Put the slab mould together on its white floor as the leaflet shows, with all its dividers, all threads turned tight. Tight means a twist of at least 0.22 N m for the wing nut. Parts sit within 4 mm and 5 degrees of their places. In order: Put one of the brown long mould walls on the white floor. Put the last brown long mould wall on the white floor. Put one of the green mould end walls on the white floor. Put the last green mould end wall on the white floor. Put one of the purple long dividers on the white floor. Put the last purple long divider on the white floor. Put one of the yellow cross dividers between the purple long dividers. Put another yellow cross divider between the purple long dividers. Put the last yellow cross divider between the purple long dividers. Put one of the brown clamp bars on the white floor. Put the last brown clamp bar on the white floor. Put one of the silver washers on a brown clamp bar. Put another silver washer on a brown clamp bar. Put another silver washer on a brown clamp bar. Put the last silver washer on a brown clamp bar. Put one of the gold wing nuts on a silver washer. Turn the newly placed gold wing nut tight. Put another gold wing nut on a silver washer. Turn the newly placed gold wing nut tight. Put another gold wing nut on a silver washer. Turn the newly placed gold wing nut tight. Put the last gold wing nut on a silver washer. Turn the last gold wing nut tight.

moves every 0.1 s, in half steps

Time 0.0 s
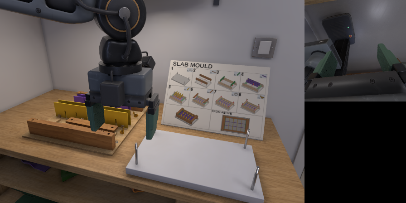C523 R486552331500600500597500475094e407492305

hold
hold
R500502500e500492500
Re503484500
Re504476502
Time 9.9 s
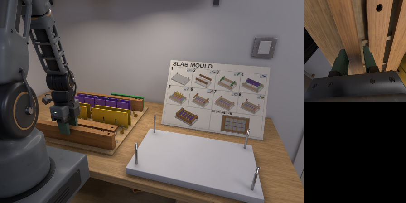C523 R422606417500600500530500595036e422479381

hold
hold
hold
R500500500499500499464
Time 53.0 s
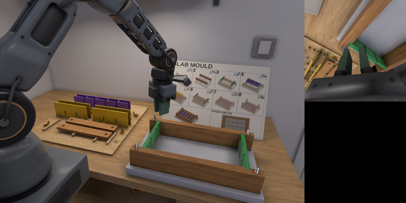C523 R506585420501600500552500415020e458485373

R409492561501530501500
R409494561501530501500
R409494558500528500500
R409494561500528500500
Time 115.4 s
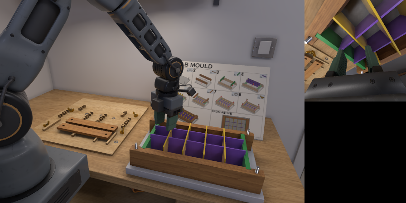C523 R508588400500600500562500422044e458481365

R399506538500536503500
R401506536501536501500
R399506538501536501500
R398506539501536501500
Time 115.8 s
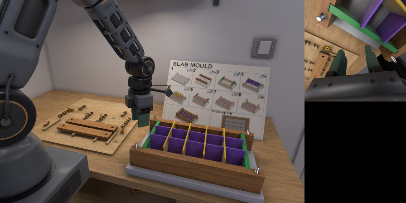C523 R490590407499600500543500410044e448477367

R400504539500536503500
R401504536500536503500
R402506538500536500500
R399506538500536500500
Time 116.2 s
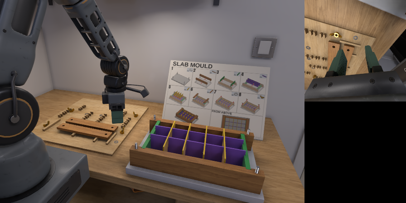C523 R466591416499600500514500401044e440476370

R398506539501536501500
R399506540501536501500
R400506539500536503500
R402504538500536503500
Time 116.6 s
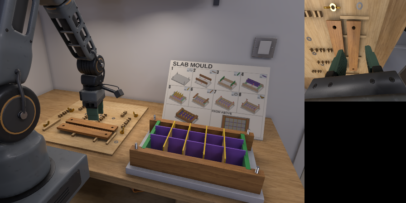C523 R444592423499600500488500401044e432476373

R415508534501532501500
R435516527501524501500
R464516517501514501500
R485508508
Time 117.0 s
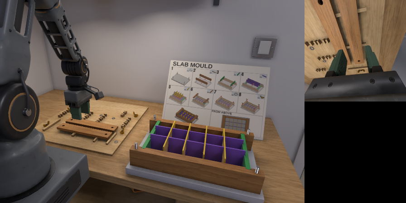C523 R430595428498600501470500404044e427478378

hold
hold
hold
hold
R501516501
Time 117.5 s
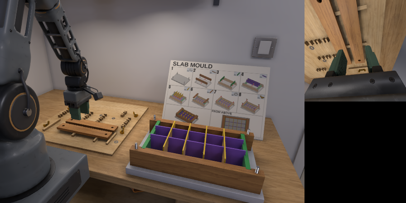C523 R430595429498600501470500405044e426478378

R501532501
R501546501
R500548500
R500546500
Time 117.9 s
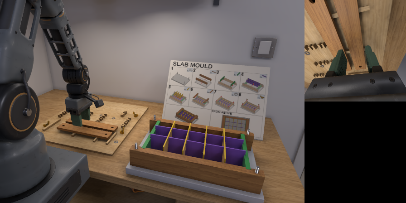C523 R430603429498600501470500405044e427482385

R500542500
R500538500
R501532499
R500520500
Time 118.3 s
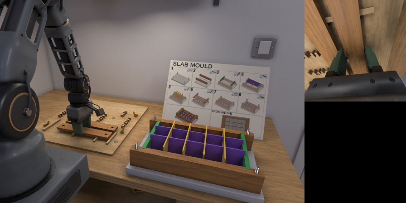C523 R430611429498600501470500405044e428486391

hold
R500500500
R500498500500500500460
R500500500500500500460
R500500500500500500460
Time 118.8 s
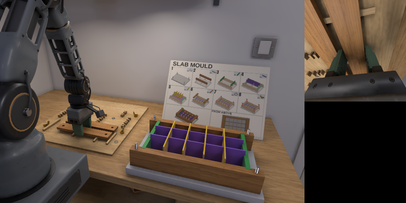C523 R430612429498600501470500405044e428487391

hold
hold
R500500500500500500490
R501496499500500500490
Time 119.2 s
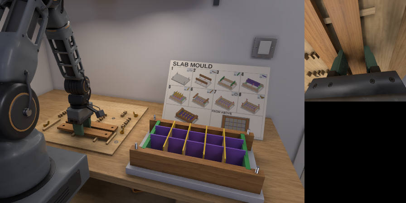C523 R430612429498600501470500405039e428487391

R506474497500498500490
R514448495500496500500
R540434485500488500500
R566434475500480500500
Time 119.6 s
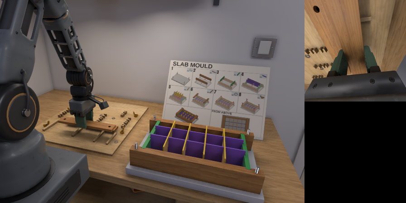C523 R436602427498600501476501403039e429482384

R585440469500474500500
R591448466499472499500
R595454465499470499500
R598458462499470499500
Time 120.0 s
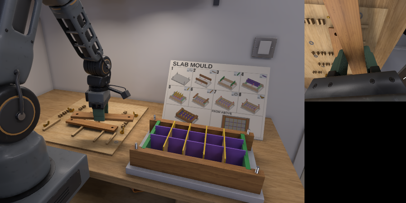C523 R455591420497600501497501400039e435476372

R601464462499468499500
R601472462499468499500
R604480463499468499500
R605486461500468497500
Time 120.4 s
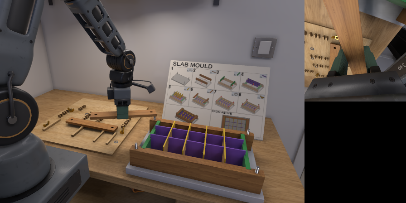C523 R476585412498600500520501402039e441475366

R607494460499468499500
R607500460499468499500
R608502461499466499500
R608502461500466497500
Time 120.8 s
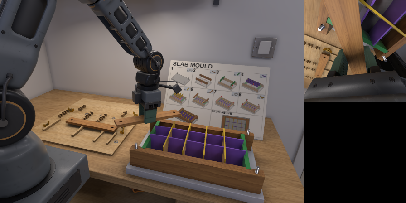C523 R498585404498600500542500409039e450477365

R605502461500468497500
R605502461500468500500
R607504460500466500500
R608504461500468497500
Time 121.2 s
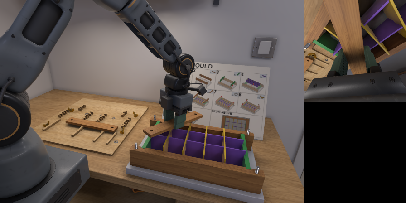C523 R520585396498600500563501422039e462482364

R607502463500468497500
R605502461499468499500
R605504461500468500500
R605504461501468499500
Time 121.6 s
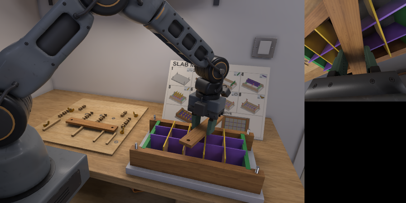C523 R540585389499600500577501436039e474491362

R605502461500468497500
R605502461500466497500
R605502461500468500500
R601504462500470500500
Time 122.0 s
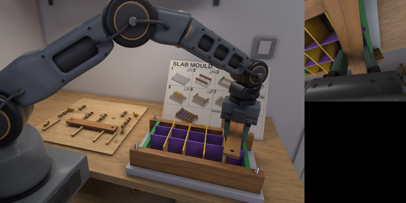C523 R565586379499600500591501459039e487505359

R582510471500474497500
R558516480500482497500
R532512490501490499500
hold
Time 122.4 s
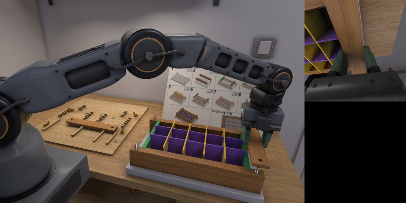C523 R576588376500600501596500470039e495520357

hold
hold
hold
R499508501
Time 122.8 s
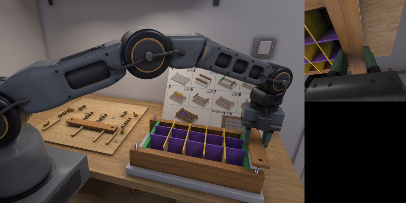C523 R575588376500600501595500470039e495520357

R497514500
R497518500
R500516500
R500518500
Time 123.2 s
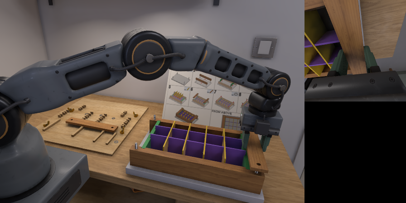C523 R575592376500600501595500470039e495521357

R500518500
R500516500499502499500
R500514500
R500510500
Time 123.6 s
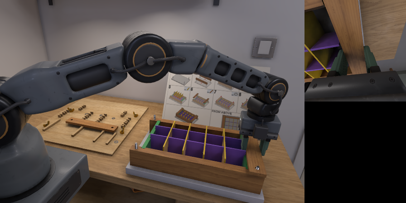C523 R575595376500600500595500469039e496522358

hold
hold
R500502500500500500513
hold
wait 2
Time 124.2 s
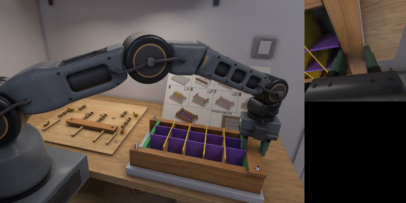C523 R575595376500600500595500469045e496523358

hold
hold
R500494500
R499474501
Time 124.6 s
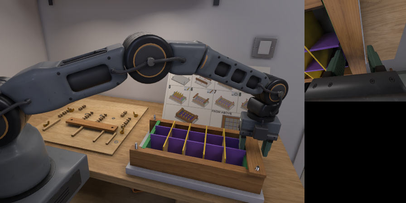C523 R575595376500600500595500469052e496523358

R493454504500502500500
R462454518500512500500
R429470535500524500500
R407486546499532501500
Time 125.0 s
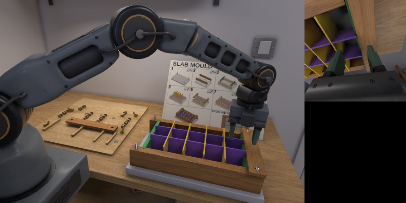C523 R565587381501600500591500459052e490510359

R401496549499536501500
R400500550500536503500
R400502550501536501500
R399502549500536500500
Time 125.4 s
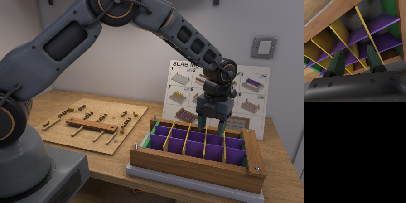C523 R547587390500600500579500439052e478496363

R399502549499536501500
R401500549500536503500
R401502549501536501500
R401502549501536501500
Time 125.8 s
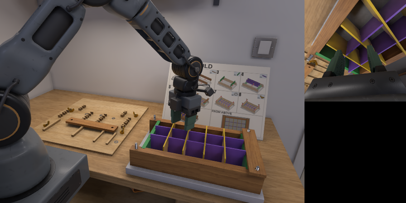C523 R523588401500600500557500418052e467487366

R401502549499534501500
R401502549499536501500
R403502551501536501500
R400502550501536501500
